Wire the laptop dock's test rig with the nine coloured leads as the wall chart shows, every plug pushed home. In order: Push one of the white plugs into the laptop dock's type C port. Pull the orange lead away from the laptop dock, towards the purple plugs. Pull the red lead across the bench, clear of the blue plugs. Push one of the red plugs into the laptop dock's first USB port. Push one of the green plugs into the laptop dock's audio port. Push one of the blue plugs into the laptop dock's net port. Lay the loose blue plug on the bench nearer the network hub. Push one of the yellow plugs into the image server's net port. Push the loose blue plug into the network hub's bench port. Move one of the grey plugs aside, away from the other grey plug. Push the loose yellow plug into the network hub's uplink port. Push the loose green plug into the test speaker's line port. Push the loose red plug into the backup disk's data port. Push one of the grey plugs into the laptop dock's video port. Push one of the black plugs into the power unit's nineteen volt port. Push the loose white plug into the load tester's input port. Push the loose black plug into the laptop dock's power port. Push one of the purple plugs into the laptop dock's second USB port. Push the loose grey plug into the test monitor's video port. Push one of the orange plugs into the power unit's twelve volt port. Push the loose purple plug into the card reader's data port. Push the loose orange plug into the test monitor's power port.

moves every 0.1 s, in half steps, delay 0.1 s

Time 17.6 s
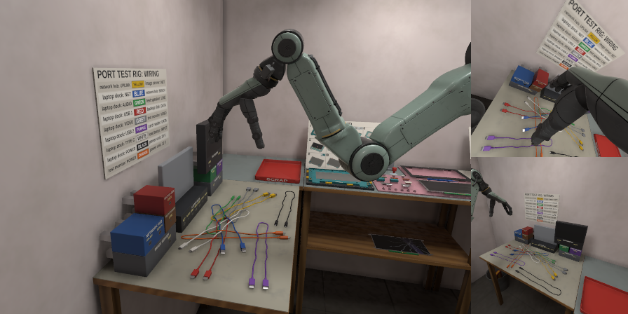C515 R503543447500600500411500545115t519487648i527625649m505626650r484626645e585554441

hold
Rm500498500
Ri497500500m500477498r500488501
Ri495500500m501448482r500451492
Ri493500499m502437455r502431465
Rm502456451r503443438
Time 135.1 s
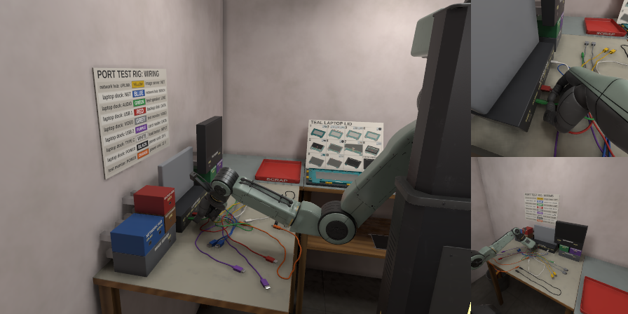C515 R468632503445583502528516595000t521547628i525566631m508553578r487551570e575603447

R507492499500498500500t501489502i499511500m500500504r500498508
R514484493501494498500i498511501m500500503r500499505
R526476485503484499500t500497500i499507501m499501505
R535468476504470500500i500502501
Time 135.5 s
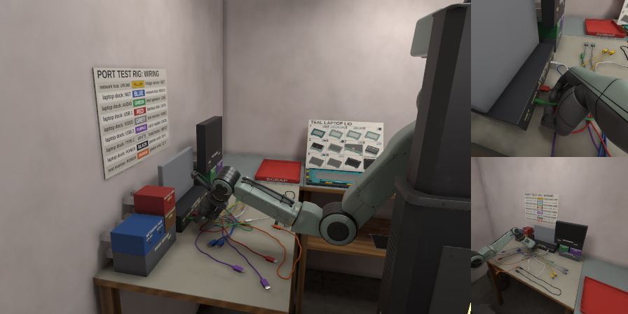C515 R470629502445584501524515596009t522537629i523578630m508552586r487549579e578605447

R544472465504460500500i500498500
R544480454505452498500i500497500
R542488449506448496500t500501500
R540494450505448493500
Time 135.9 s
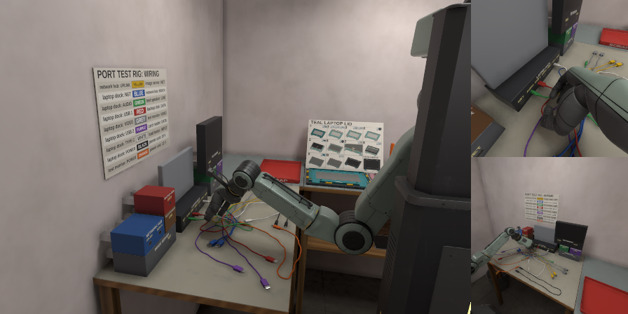C515 R481624491450585485488510599009t522537629i523577631m508553590r487549579e591611444

R536500448506446492500
R530504447507446490500
R523508453507448488500
R517514457507452488500
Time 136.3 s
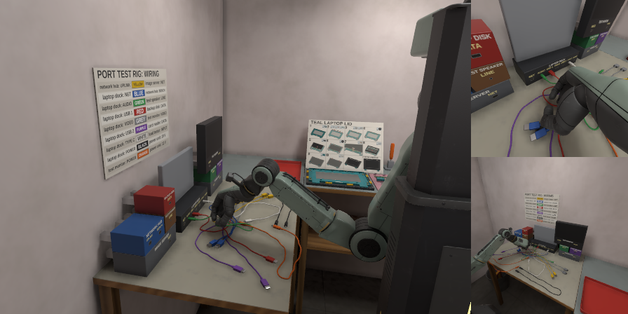C515 R488624481462589474455507589008t522537629i523577631m508553590r487549579e598614443

R508518466507464490500
R500518480503478493500
R496514489502488496500
R498510495
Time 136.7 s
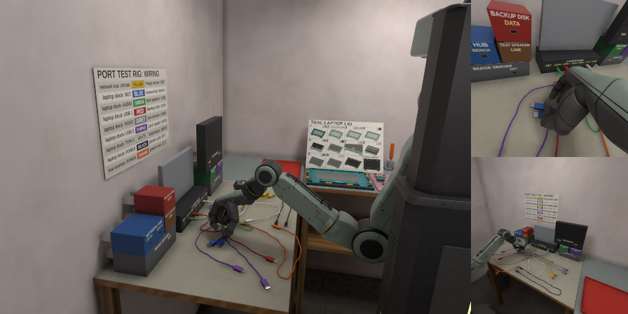C515 R490628475475593471435507576008t522537629i523577631m508553590r487549579e598614443

hold
hold
hold
R492502494
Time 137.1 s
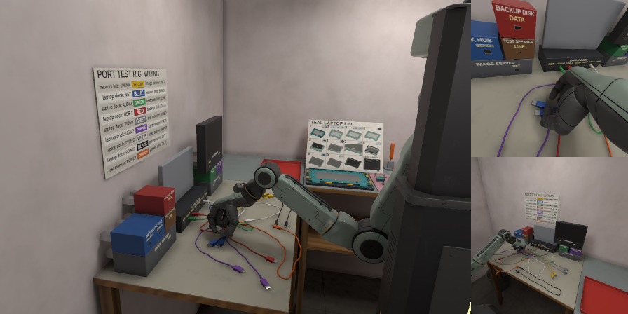C515 R490629474475593471435507576008t522537629i523577631m508553590r487549579e598614443

R482506486
R475512478500498500500
R472516475
R475520478500498500500
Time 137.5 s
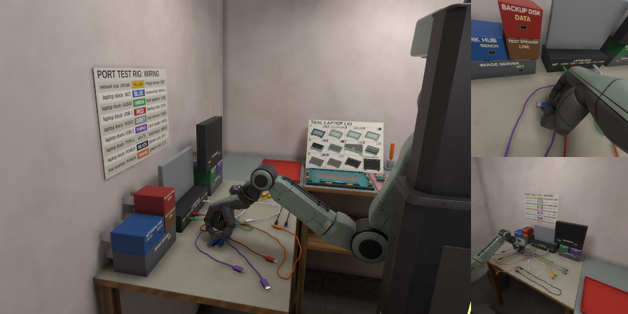C515 R485631471476593471434507575008t522537629i523577631m508553590r487549579e596613442

R481522483
R490520489
R496518494
R498512499
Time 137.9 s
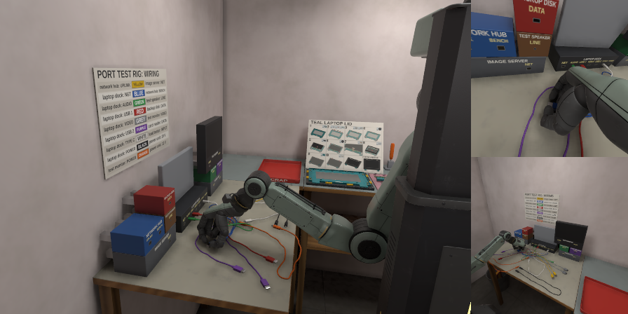C515 R482636467476593470434507575008t522537629i523577631m508553590r487549579e596613441

R500506500
R500502500
Ri500499500
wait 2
Rt500501500i500496500
Rt500503500i501495500
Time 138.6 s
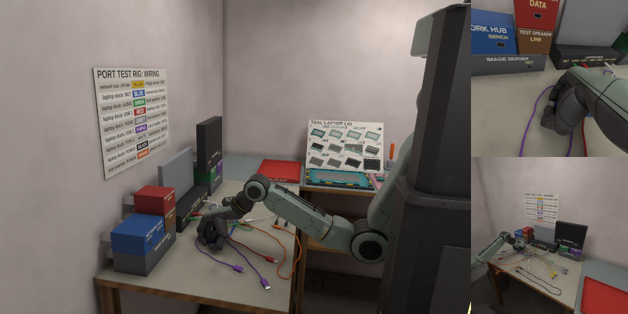C515 R482637467476593471434507575007t522538629i524575631m508553590r487549579e596613441

Ri501495500
Rt500503500i501495500
Rt500503500i500495500
Rt500503500i500495500
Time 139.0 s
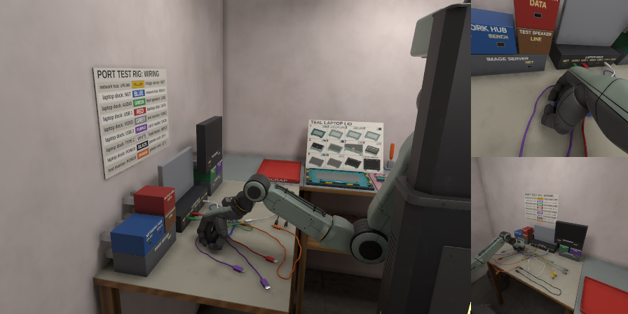C515 R482637467476593470434507575001t522541629i524569631m508553590r487549579e596613441

Rt500500499i500498499
Rt501504497i501495497m500500497r500500498
Rt501508495i502492495m500500496r500500496
Rt501507496i501493496m500500496
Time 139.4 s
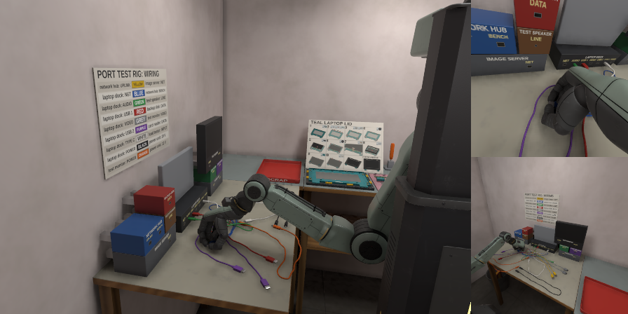C515 R482637467476593470434507575000t522542628i525567630m508553587r487549577e596613441

Rt500503498i500497498m500500496r500500497
Rt500502499i500498499m500500496r500500497
Rm500500496r500500497
R500498500m500500496r500501497
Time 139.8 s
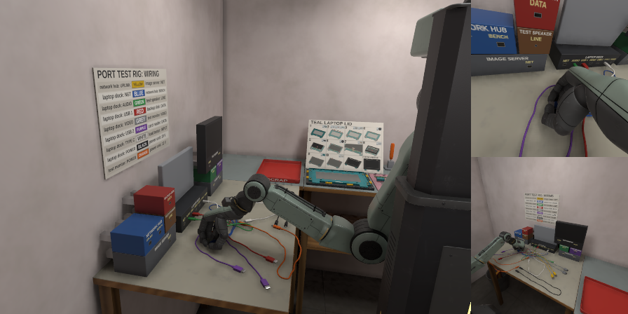C515 R482637467476593470434507575000t522541628i525568630m508553581r487549573e596613441

R500494500t501504499i501496499m501500496r500501497
R500490500
R500492500m500501497r500501497
hold
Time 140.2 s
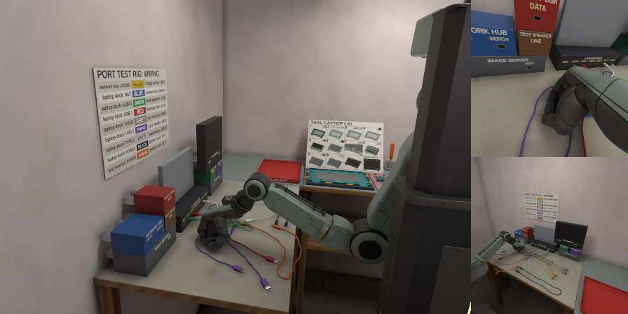C515 R482635467476593470434507575000t523542628i525566631m508553578r487550570e595613441

Rt500505499i500496498r500501498
hold
hold
hold
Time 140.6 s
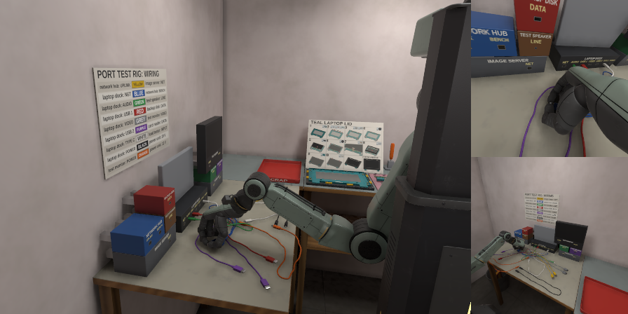C515 R482635467476593470434507575000t522542629i525566631m508554576r487551568e595613441

hold
R497498503500506500500
R492498508498512499500
R484500511500524500500
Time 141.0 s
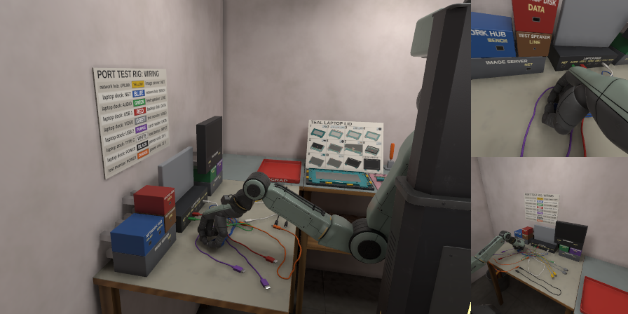C515 R481635468475592471437507578000t522542629i525566631m508554576r487551568e594613441

R476500516500534500500
R471498516500538500500t501505497
R473500517500538500500t501506497i501495498r499501500
R479504513502530501500t501507496i501494497m500500499
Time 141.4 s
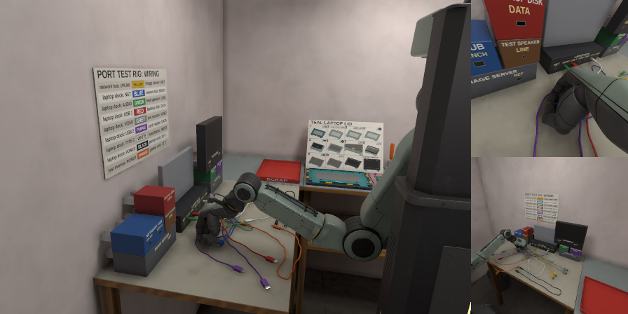C515 R475635472468592478461508592000t522542629i525566631m508554576r486551568e588610440

R485506509502520501500t501508496
R493506506501512498500t501507496
hold
Rt501508496
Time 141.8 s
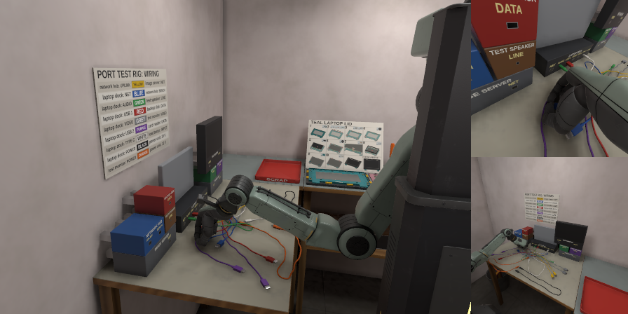C515 R473636473466593482471507595000t522542629i525566631m508554576r486552568e585609440

Rt501509496i502493496
Rt501510495i502492495
Ri501492496
Rt501507496i501494497
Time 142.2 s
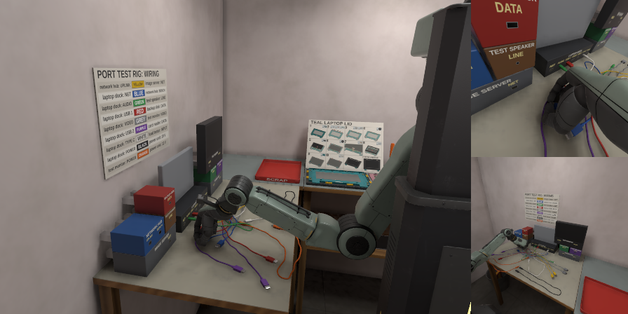C515 R473636473466593483471507595000t522542629i525566630m508554576r486552568e585609440

R500502500t500502499i500498499
Rt500499500i501500500
Ri500501500
Rt500499500i500502500
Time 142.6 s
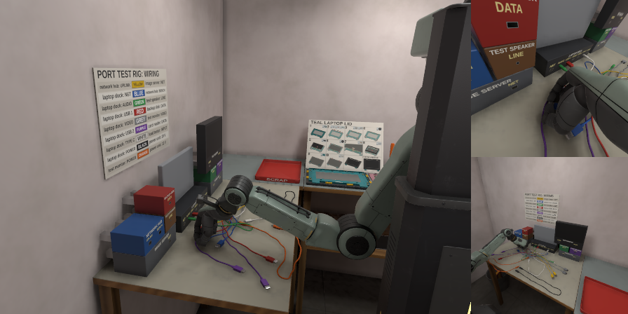C515 R473636473467593482471507595000t522541629i526566630m508554576r486552568e585609440

Rt500498500
Rt500496500i500504500
Rt500493501i499509500m500499504r500499503
Rt500496500i499507500m500499507r500499506
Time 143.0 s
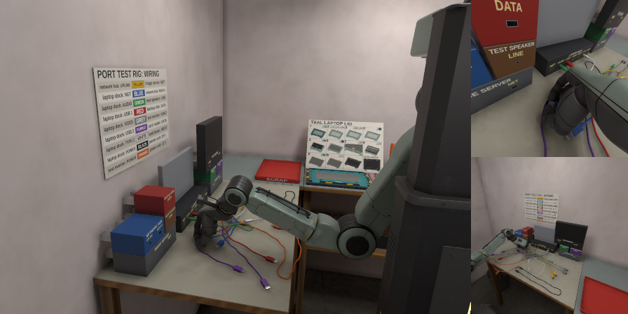C515 R473636473467593482471507595007t522537629i525572630m508553577r486552569e585609440

Rt500499500i499504500m500500507r500499506
Rt500502500i499502501m500500507r501499506
Rt500502500i499501501m500500507r501498505
Ri499501501r500498505
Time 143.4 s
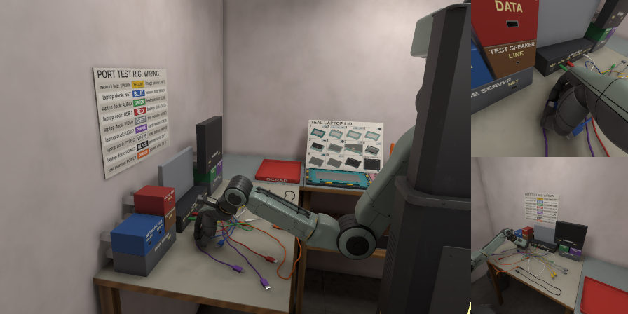C515 R473636473466593482471507595008t522537629i524575630m508553587r487549577e585609440

R502492501m500500503r500499503
R505482502i499501500
R514466508498500495500
R525454513495500491500i500499500
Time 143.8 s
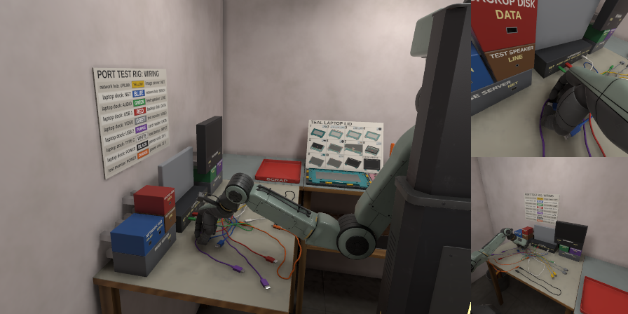C515 R474632474468593482471508595008t522537629i523576631m508553589r487548580e584609440

R534458517493498495500i500499500
R542474519
R549494517500500509500
R549508513504502515500
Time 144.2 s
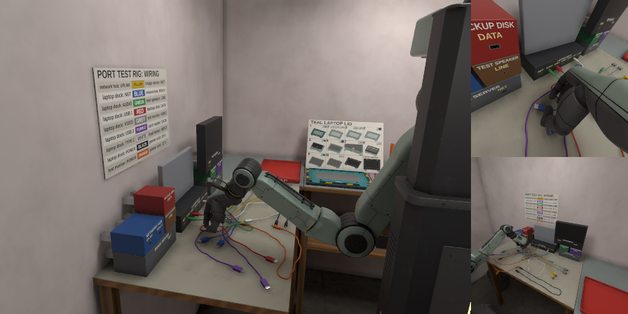C515 R483626478467592480470510595008t522537629i523576631m508553589r487548580e589611442

R534514506503502512500
R516516503
R504514502499500502500
R498510499
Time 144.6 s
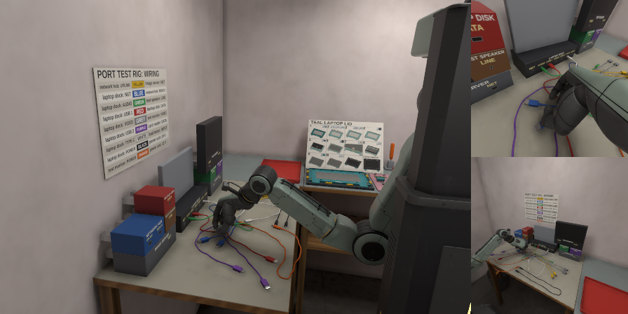C515 R488629479462590481470507595008t522537629i523576631m508553589r487548580e597614440

hold
hold
hold
hold
R495506502498498499500
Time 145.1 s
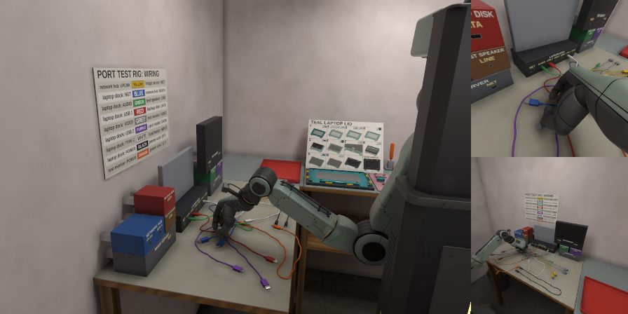C515 R487630479462590481470507595008t522537629i523576631m508553589r487548580e597614440

R488514501496496498500
R485520500495496498500
R485524500494496499500
R485522500496498500500
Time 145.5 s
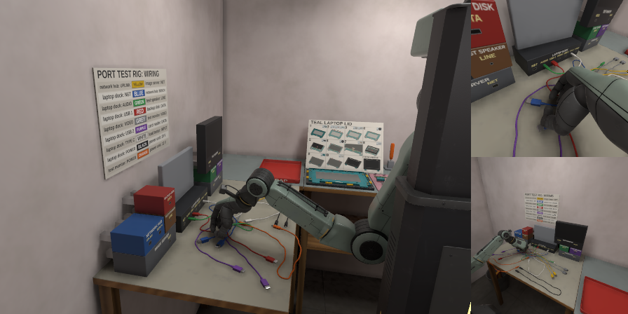C515 R484634479463590476467511594008t522537629i523576631m508553589r487548580e596613441

R487516499496498498500
R491510500
R496508500500500500500
R496506498
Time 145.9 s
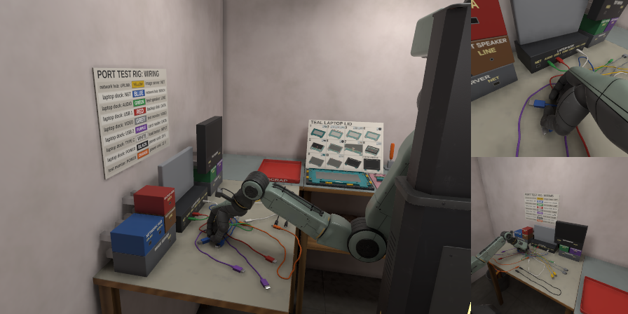C515 R483636479464590475467513593008t522537629i524575631m508553589r487548579e594612442

hold
hold
Ri500498500
Rt500504500i501495500
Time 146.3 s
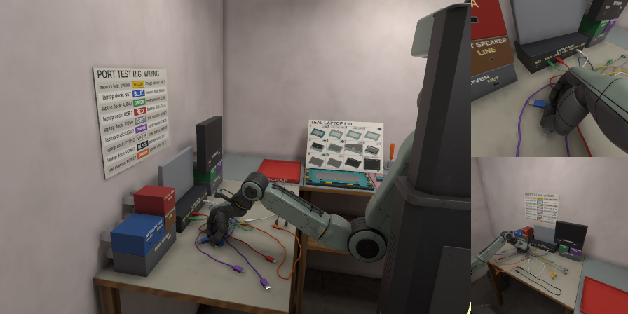C515 R482636479464590476467512594007t522537629i524575631m508553589r487548579e594612442

hold
Rt500504500i501495500
Rt500503500i500495500
Ri500495500
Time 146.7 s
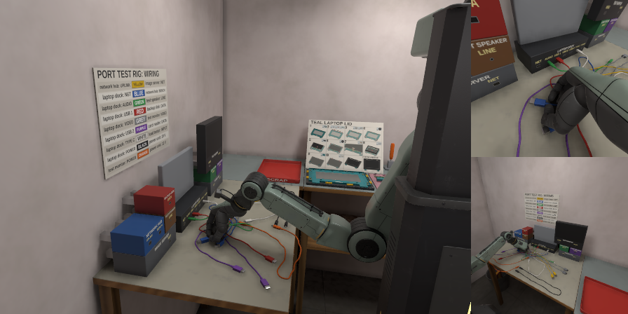C515 R482636479464590476467512594000t523541629i525569631m508553589r487548579e594612442

R500504500t500503500i501495500
Rt500504500i501495500
Rt500505500i501495499
Rt500502499i500498499
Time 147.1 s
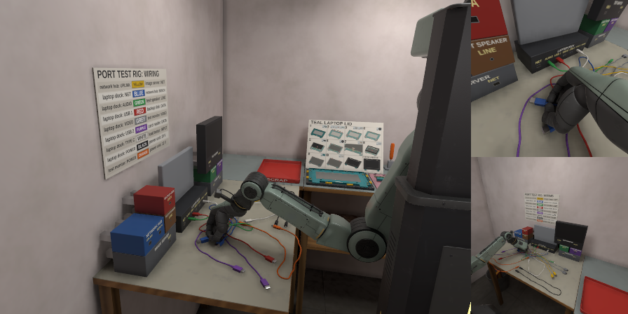C515 R482636479464590475467512594000t523544629i525564632m508553589r487548579e594612442

Rt500505497i501494497m500500498r500500498
Ri501495497m500500496r500500497
Rr500500496
R501498498i500495497m500500496
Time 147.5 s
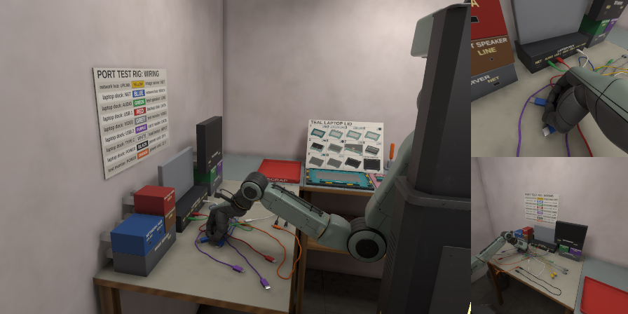C515 R482636479464590475467512594000t522545629i526563631m508553586r487549577e594612442

R501492498t500506497m500500497r500501497
R500482500t501505498m500500497
R500474500r500501498
R500472500m500500498r500501498
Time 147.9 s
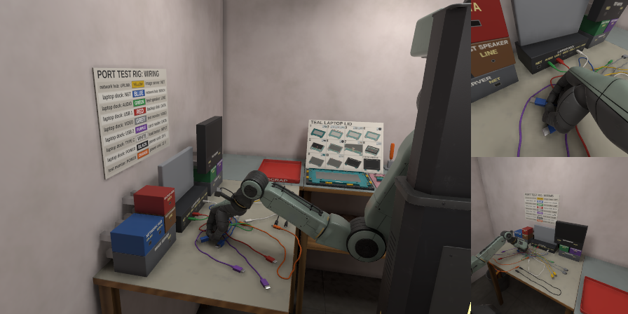C515 R482634479464590475467513593000t522545629i525563631m508553583r487549574e593612442

R500472500m500500498r500501498
R500478500m500500498r500500498
R500484500m500500498
R500492500
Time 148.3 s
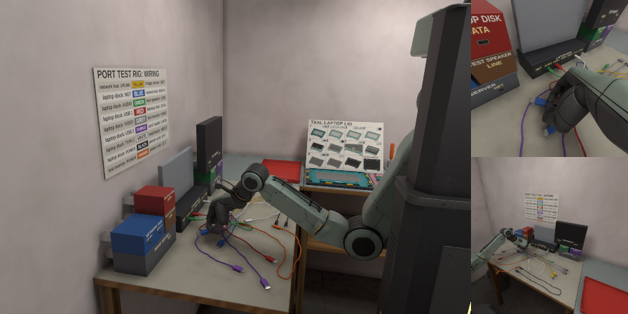C515 R482628479464590475467513594000t522545629i525563631m508553580r487550571e591611443

hold
hold
hold
hold
R498494505500502500500
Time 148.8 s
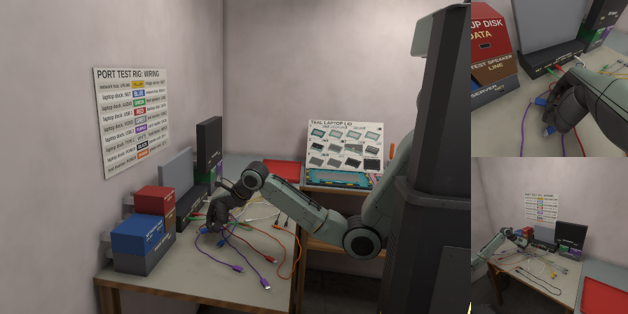C515 R482628479464590475467513593000t522545629i525563631m508553579r487550571e591611443

R496488509499506502500
R497488516499524506500
R497490521499544508500
R498498525499554506500r500501499
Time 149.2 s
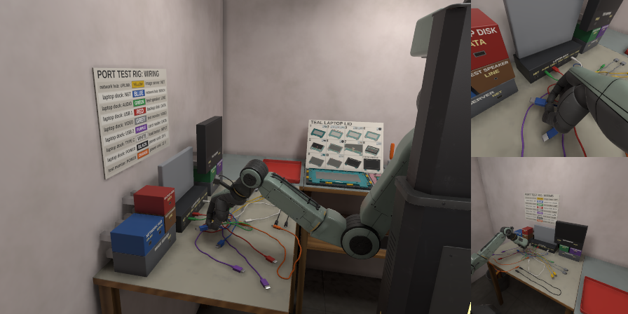C515 R481625482457588481484513598000t522545629i525563631m508553579r487550571e589611442

R493506530499556502500t500506497m500501499
R486518531500554500500i501494497
R480528531500548500500t501507496
R473528525499532497500i501493496
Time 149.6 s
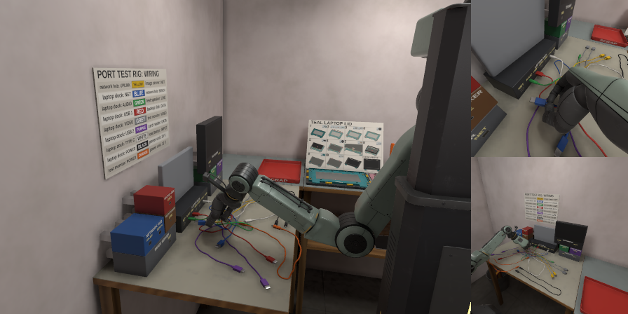C515 R479628489452587498519513597000t522545629i525563631m508554578r487551570e581607442

R470520518499518497500t501508496
R476510509t501509495i502492495
R483504504i502491495r500500499
Rm500500499
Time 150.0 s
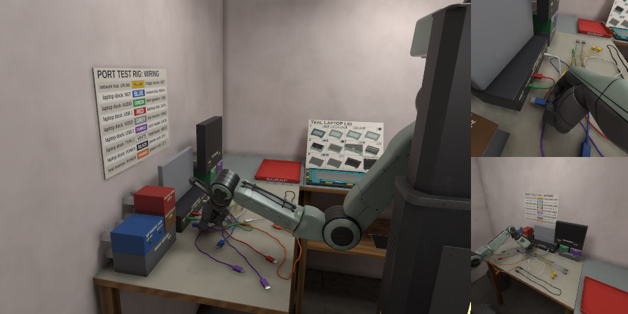C515 R473632493453588503531514594000t522545629i525563631m508554578r487551570e575603443

Rt501506497i501494497m500500498r500501498
R500500500i500495497
Rt500505497
hold
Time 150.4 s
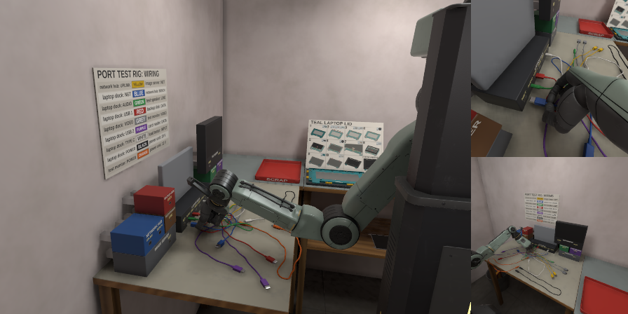C515 R473632493453588503531514594000t522545629i525563631m508554576r487552568e575603443

hold
hold
hold
hold
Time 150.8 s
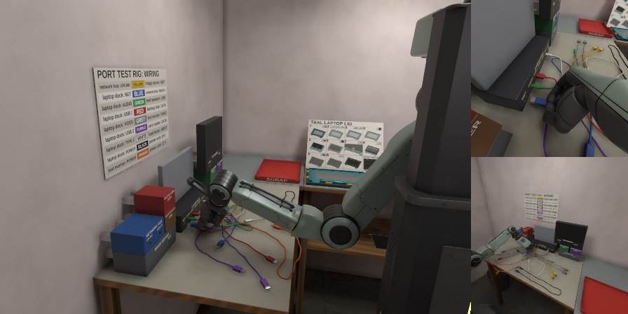C515 R473632493453588503531514594000t522545629i525563631m508554576r487552568e575603443

hold
hold
hold
R496498500503500499500
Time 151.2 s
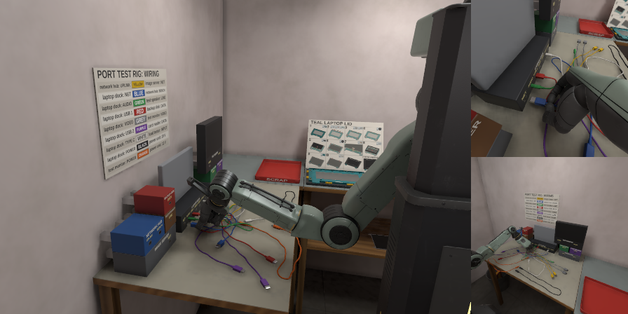C515 R473632493453588503531514594000t522545629i525563631m508554576r487552568e575603443

R490498502505498498500
R488498503503496497500
R488500503503498497500
R488500503
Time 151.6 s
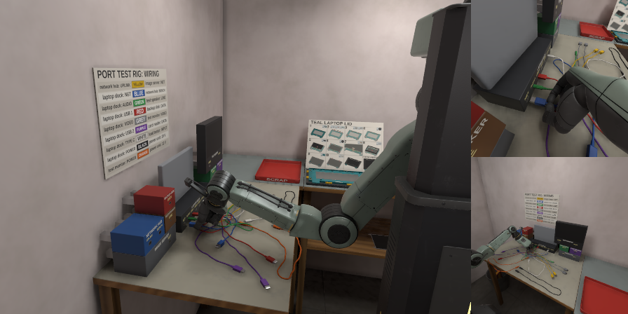C515 R471632493454589504530511595000t522545629i525563631m508554576r487552568e572602443

R486500502
hold
Rt501506498
Rt501507497i501494496
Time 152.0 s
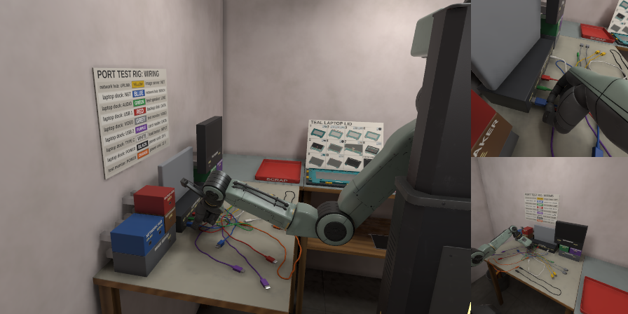C515 R469632494454589505530510595000t522545629i525563631m508554576r487552568e571601443

Rt502508497i502493496
R496498500t502510495i502490494
R489498500505502498500t503517490i503484489m500500501r500499501
R480496500511504496500t504523486i505478485
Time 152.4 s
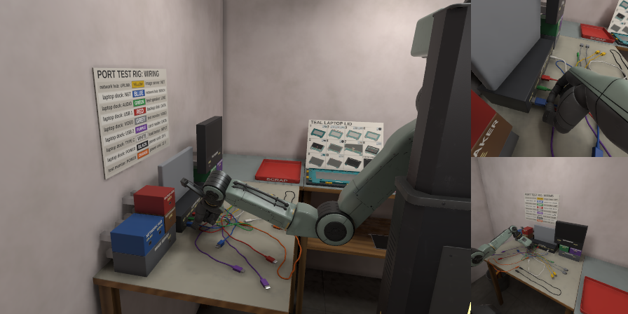C515 R468632494456589508531507595000t522545629i525563631m508554577r487551568e570600443

R478496501508504497500t504523485i505478484
R477494503t504524485i505477483m500500499r500500499
R481498503
R483496504r500501499
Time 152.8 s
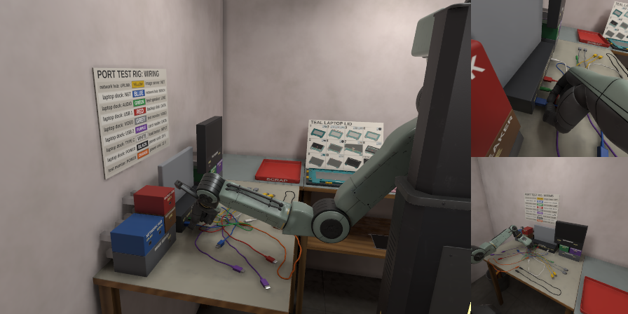C515 R466632494457590511533504594000t521546629i525564632m508554576r487551568e567598442

hold
hold
hold
hold
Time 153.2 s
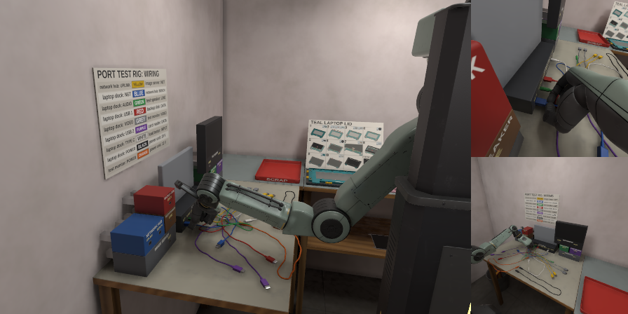C515 R466632494457590511532504594000t521546629i525564632m508554576r487552567e567598442

hold
R490498502t504522486i505479484r500500501
R497500501t502510494i502491492m500500502r500498505
R500500500t501496498i499508497m500499509r500497509
